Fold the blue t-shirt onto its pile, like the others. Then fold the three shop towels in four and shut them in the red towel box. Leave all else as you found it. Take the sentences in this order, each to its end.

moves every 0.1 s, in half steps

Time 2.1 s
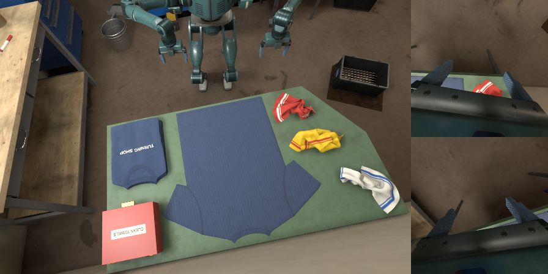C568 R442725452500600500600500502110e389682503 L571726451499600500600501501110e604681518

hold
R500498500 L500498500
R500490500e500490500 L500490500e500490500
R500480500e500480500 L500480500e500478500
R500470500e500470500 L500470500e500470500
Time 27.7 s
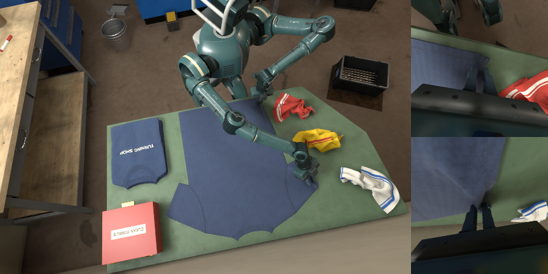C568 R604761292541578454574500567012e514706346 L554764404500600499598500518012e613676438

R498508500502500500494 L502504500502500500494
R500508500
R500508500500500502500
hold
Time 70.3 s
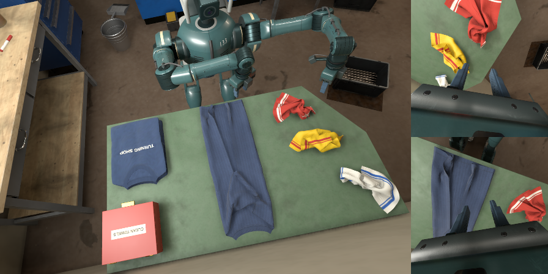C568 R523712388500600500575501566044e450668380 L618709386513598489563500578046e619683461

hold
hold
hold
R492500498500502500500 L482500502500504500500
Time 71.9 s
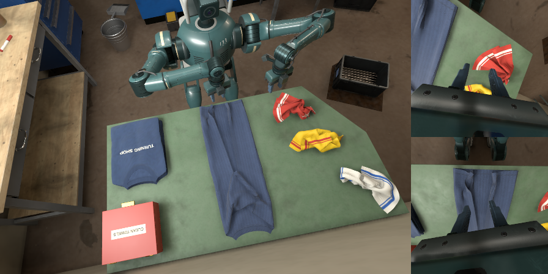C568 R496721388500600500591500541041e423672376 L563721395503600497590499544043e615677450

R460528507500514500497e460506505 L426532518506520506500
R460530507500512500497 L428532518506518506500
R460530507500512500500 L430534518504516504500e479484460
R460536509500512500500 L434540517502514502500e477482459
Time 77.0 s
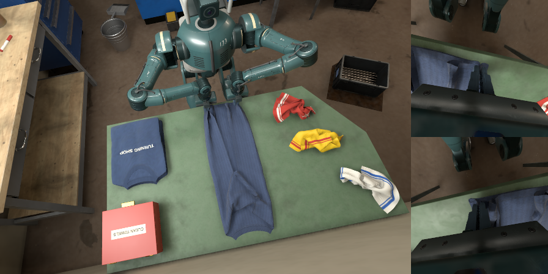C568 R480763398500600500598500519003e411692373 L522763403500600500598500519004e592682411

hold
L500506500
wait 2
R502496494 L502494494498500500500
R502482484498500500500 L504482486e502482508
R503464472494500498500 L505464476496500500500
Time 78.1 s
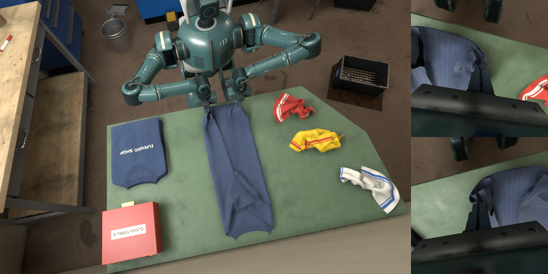C568 R481750387502600494598500519003e408684375 L524750393501600494598500519003e593674415

R503450454490500498500 L509450456490500498500
R505450452490500498500 L511450454490500498500
R505452452490500498500 L511452454490500498500
R505452450490500498500 L509452452490500498500
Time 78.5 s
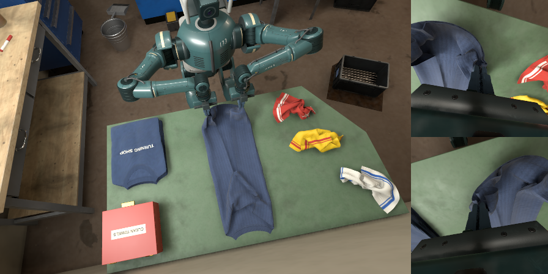C568 R482740378503599487598500519003e406680377 L526740384502599487598500519003e594670418

R503456450490500498500 L509456452490500496500
R503466460492500498500 L507466460492500498500
R503476472494500500500 L505478472494500498500
R502488486496500500500 L504490486
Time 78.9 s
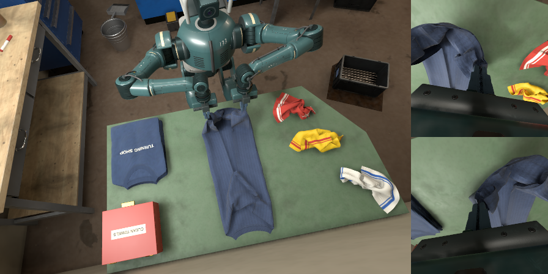C568 R483731368504598480598500519003e406677378 L528731374504598480598500519003e593668418

L502498496498500500500
L500500500
hold
hold
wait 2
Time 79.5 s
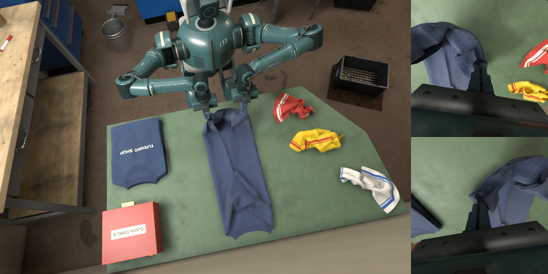C568 R483730367504598480598500519003e406677378 L528730374504598480598500519003e593668419

hold
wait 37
R496492490498500500500 L506492492498500500500
R492480478494500500500 L514482484496500498500e504490510
R487468466492500498500 L523468473492500498500e506486516
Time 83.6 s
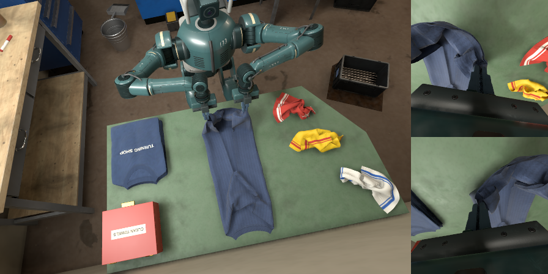C568 R482728365504597478598500519003e405676379 L530729372504597478598500519003e593667419

R483460458490500498500 L527458465488500498500
R483454452488500498500 L529454461488500498500
R487454450486500498500 L527454457488500498500
R493454450486502498500 L521454456488500496500
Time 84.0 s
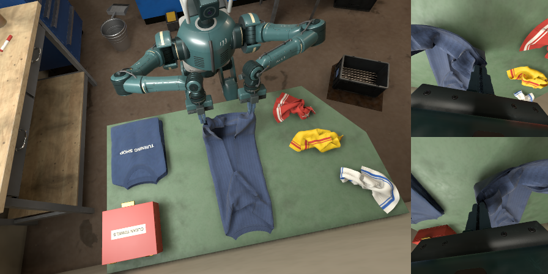C568 R479719355506595469598500519003e402674381 L536719364505595470598500519003e595666423

R497454450486502498500e500482508 L517454456486500496500
R499454450486500496500e502482508 L515454454484500496500
R501454450486500496500 L515454454484500496500
R503454450484500496500 L515454452484500496500
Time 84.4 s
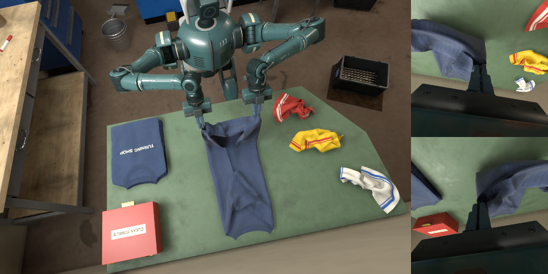C568 R479709344508591460598500519003e402671382 L540709354508591459598500519003e594664423

R505456452484500498500 L513456452486500498500e490486500
R503464462488500498500 L509464462488500498500
R503476474492500498500 L505474474492500498500
R502488486 L502486488
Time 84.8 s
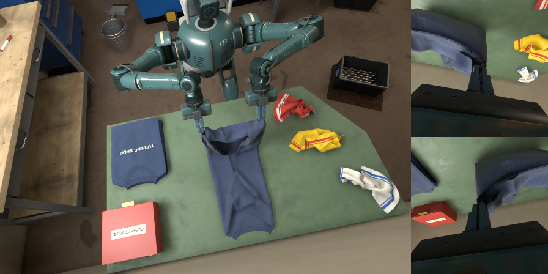C568 R480701336509587452598500519003e404669382 L542701345509587452598500519003e591661422

R500496496498500500500 L502496496498500500500
R500500500 L500500500
hold
hold
hold
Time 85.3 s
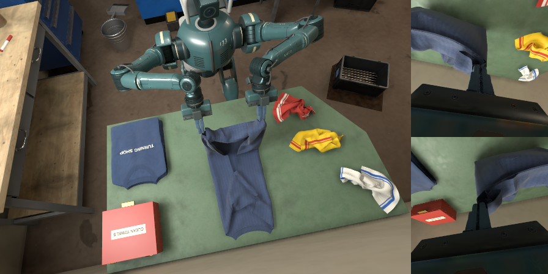C568 R480700335509587451598500519003e404669382 L542700345509587451598500519003e591661422

hold
hold
B504500500
B515500500
B530500500
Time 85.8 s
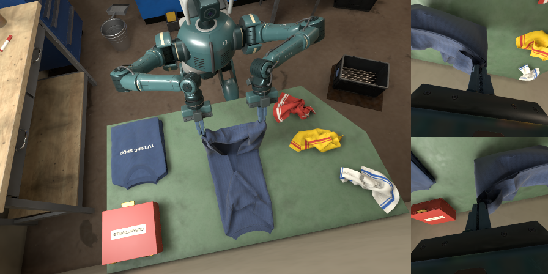C568 R480700331509586451598500519003e404669380 L543700341509587451598500519003e592661420

B543500500
B550500499
B550500499
B543500500
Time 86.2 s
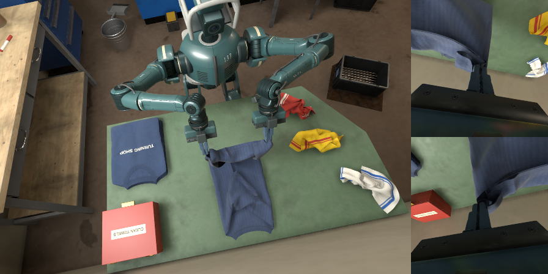C568 R484701310509587451598500519003e408669360 L547701319509587451598500519003e596661400

B529500500
B513500500
hold
hold
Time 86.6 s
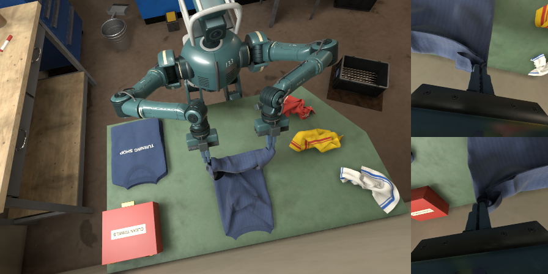C568 R485700305509587451598500519003e410669352 L547700314509587451598500519003e597661392

hold
hold
hold
hold
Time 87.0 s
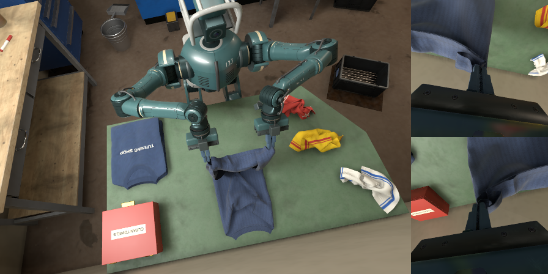C568 R485701305509587451598500519003e410669352 L547700315509587451598500519003e597661392

hold
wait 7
R500502498 L500502498
R502508490498500500500 L502508490498500500500
R504518480496498500500 L504518480496502500500
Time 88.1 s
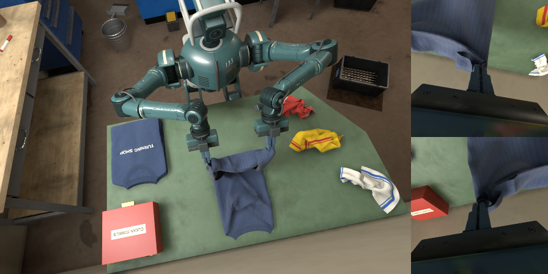C568 R485701304509586450598500519003e410669352 L548701314509586451598500519003e597662392

R507530468494496498500 L507530468494504498500
R507538456492496498500 L509538458492504498500
R509544452490496498500 L509542452490504498500
R509544452490496498500 L511544450490504498500
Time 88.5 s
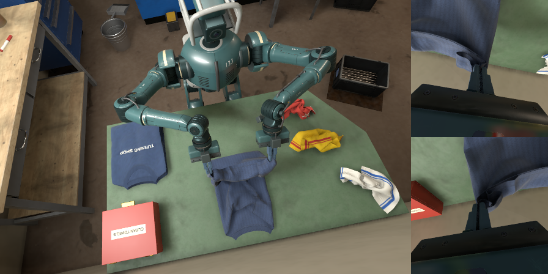C568 R487711294512583445598500522003e410674349 L550710304509583445599500516003e597667388

R509542452490496498500 L511542452490504500500
R509542452490496498500 L509540452490504500500e496520484
R509542452490496496500 L509542452490504498500
R509542452490496496500 L509542450490504498500
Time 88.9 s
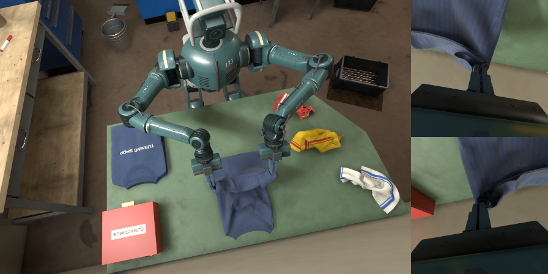C568 R489720283516578440597500525003e412680347 L552720293508579439599500513003e596672384

R509542452492496498500 L509542452490504498500
R511542452492496498500 L509540452490504498500
R509542452492496498500 L507540452492504500500
R509542454492498498500 L509542452492502500500
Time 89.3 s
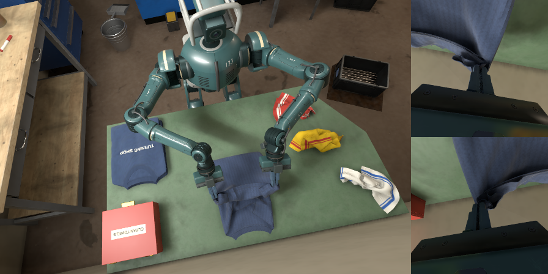C568 R492729272518574436596500528003e415686344 L554729282506574434599500510003e595679379

R509542454492498498500 L509542452492502500500e484524478
R509542454494498498500 L507542452494502500500
R511542452494498498500 L507542452494502500500
R511542452494498498500 L509542450494504500500
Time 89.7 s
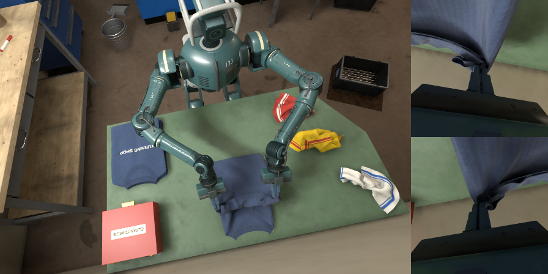C568 R494738261520571433596500529003e421693342 L556739271506571430600500508003e590685374

R511542454496498498500 L509540450494504498500
R509544454496498498500 L507540452494502498500
R509544454494498498500 L505542452494502500500
R509542454494496500500 L507542452494502500500
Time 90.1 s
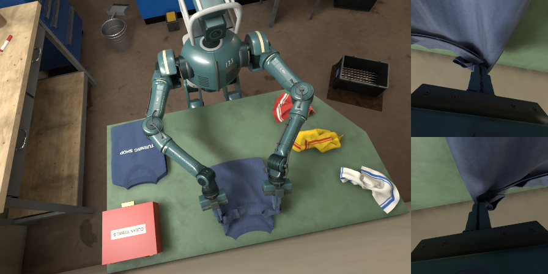C568 R496747252522569431595499530003e428700340 L557747262505569428600500507003e584694369

R511542454494496500500 L507540452494502500500
R511540456496498498500 L507538452494502500500
R509532466496500498500 L505532462
R505522476 L503522474
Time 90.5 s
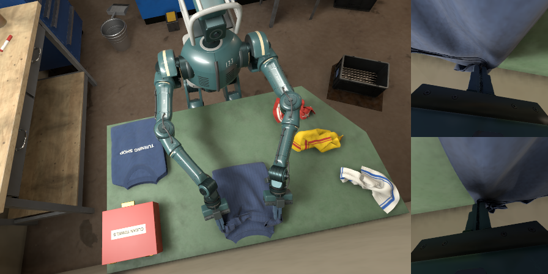C568 R498755242524566429595500532003e439707339 L559756252504566425600500505003e574704365

R502510488 L502510486498500500500
hold
hold
R500500500
hold
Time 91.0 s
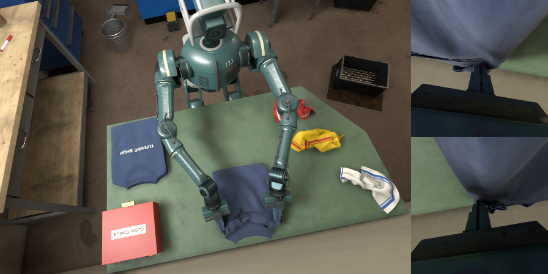C568 R499756241524566428595500532003e441708340 L559757250504566425600500505003e572706364

hold
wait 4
R500500500500498500504 L500500500500500500503
hold
R500500498500500500510 L500500500500500500509
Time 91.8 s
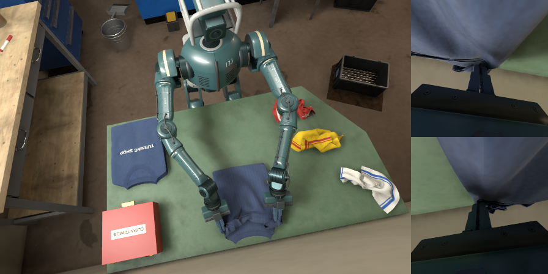C568 R499756241525566429595500533004e441708340 L559757250504566425600500505004e572706364

hold
hold
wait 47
R500502500500500500508 L500500500500500500508
hold
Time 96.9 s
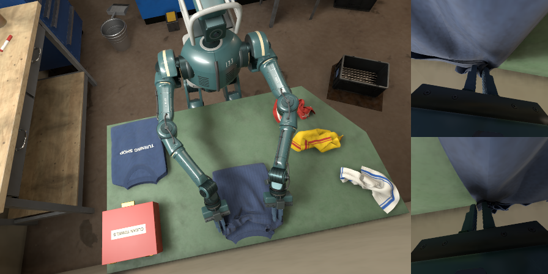C568 R499756241524566429595500532014e441708340 L559757250504566425600500505017e572706364

hold
hold
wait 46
R500500500500500500509 L500500500500500500509
hold
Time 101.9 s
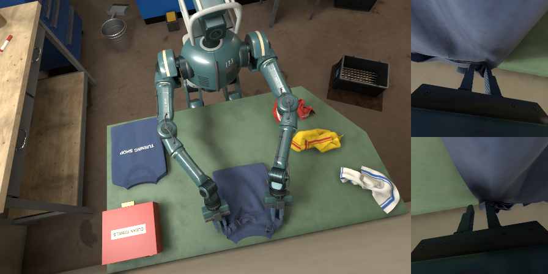C568 R499756241524566429595500532029e441708340 L559757250504566425600500505027e572706364

hold
hold
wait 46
R500500502500500500506 L500500500500500500506
R500498502502500500500 L500498500502500500500
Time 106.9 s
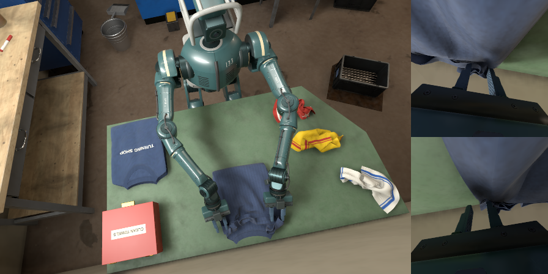C568 R499756241524566429595500532035e441708340 L559757250504566425600500505036e572706364

R498494502504502502509 L500494502504500500505
R498478506506504502500 L500478508506498500500
R496462512510504502504 L500462514510496500503e506466500
R492450516512504504500 L500448520512494502500e508458502
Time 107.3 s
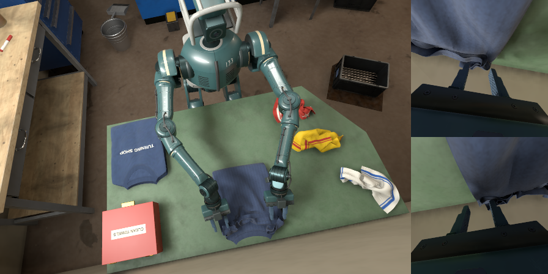C568 R498750243522570432595500530043e441705339 L559751252505570429600500507043e572702364

R490444520512504504500 L499442524512494502503e512454506
R491444526514506504500 L499442528516496502500
R491444532518506506503 L497444536520496502500
R487446542524506505500 L495446548524494503500
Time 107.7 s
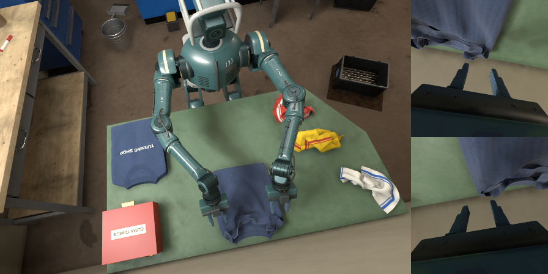C568 R496739248517577439596500526046e439697339 L559739258507577437599500511046e574692365

R485446552528506505500 L495446558528494503500
R479442562528504507500 L492444570530496503500
R480442570528504507503 L490444578530496503503
R480442574530506505500 L490444584530494503500e516452522
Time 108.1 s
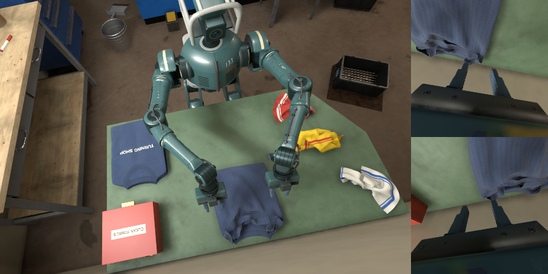C568 R492727262511589456597500523049e435687341 L557727273506589455599500515048e578683368

R480446576530506505500 L488446586528494503500e514452522
R480450578528504507500 L488450584528494503500e512462520
R484454580528504507500 L486456584530496505500e508468516
R484458580528504505500 L486460584528498505500
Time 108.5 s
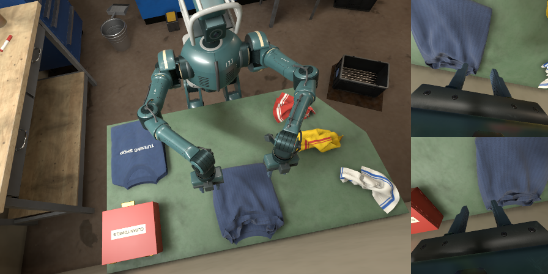C568 R487715281504597478598500519049e432680343 L554715294504597478598500519049e581674373

R484464576526500505500 L486464578526500503500
R487472562520500504500 L487472562522500504500
R491484542514500502500 L491484542514500504500
R496492520508500502500 L496494520
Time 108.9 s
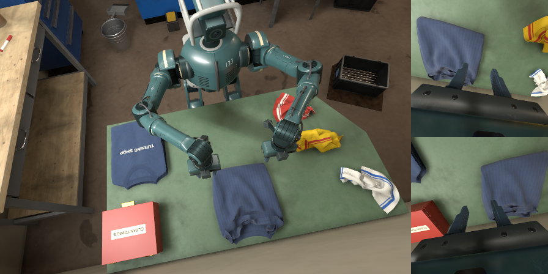C568 R485709293502599490598500519049e428676344 L551709305502600490598500518049e584670376

R500498506 L498500506502500500500
hold
hold
hold
R500502500500502500500
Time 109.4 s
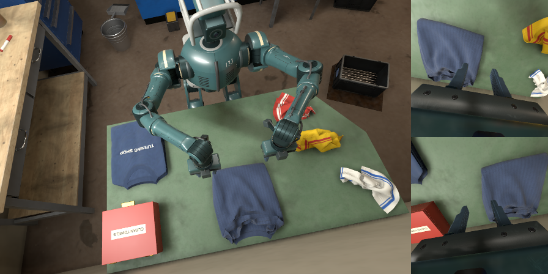C568 R485709294501600491598500519049e428676344 L551709306502600491598500518049e584670376

R502506502500506500500 L500504502502506500500
R502510504502512500500 L498510504502512500500
R504518506502522498500 L498518506502520500500
R506524508502528498500 L496524508502528500500
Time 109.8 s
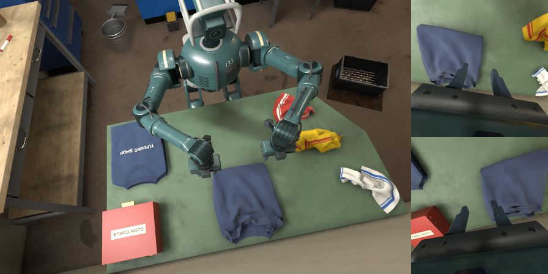C568 R485711294501600492600499509049e428677344 L551712307501600492600500509049e585672376

R506526510502530500500e496502500 L496526508504532500500
R506526510504532500497 L496528508504532498497
R506526510504532500500 L496528508504532498500e506508500
R506528508504532498500 L496528506504532500500e506508500
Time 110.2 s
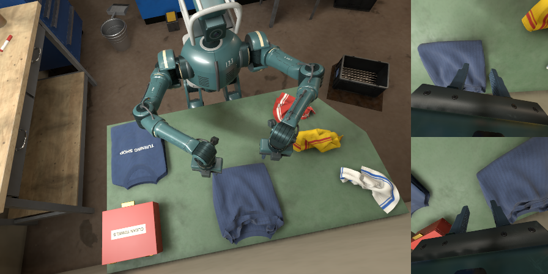C568 R487717297500600495599499485046e428678343 L550718309500600495599499485046e587674376

R506528508502532498500 L496528506504530500500
R506530508502530500500 L496528506504530500500
R506528508504530500500 L496528506502532500500
R508528508504532498497 L498528506502532500500
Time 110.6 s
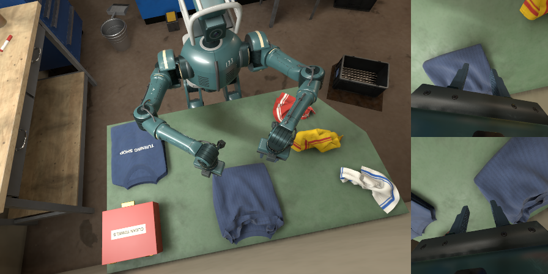C568 R488724298500600497592499462046e428681343 L549724310500600497592499462046e588678375

R506530508502532498500 L498530506504530498500
R504530508502530500500 L498530504504530498500
R506530506502530500500 L496530502504532500500
R508530506502532500500 L498530502502532500500
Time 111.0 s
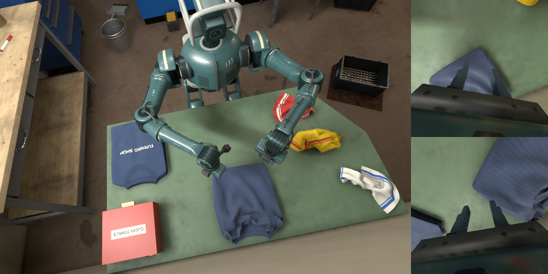C568 R489730300500600499580499441043e427684342 L548730311500600500580500441046e589681374

R506530506502532500500 L498530502502532500500e502508500
R506530506500530498500 L498530500500530500500
R506532506500530500500 L496530500500530500500
R506534504500532500500 L498532500500532500500
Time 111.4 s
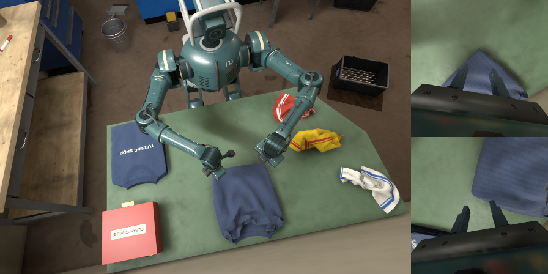C568 R491736301500600500566500425043e427687341 L548736311500600500566500425046e589684374

R508534504500532500500 L498534500500532500500
R506532506500532500500 L498534500500532500500
R506534506500530500500 L498534500500530500500
R504534504500530500500 L496534500500530500500
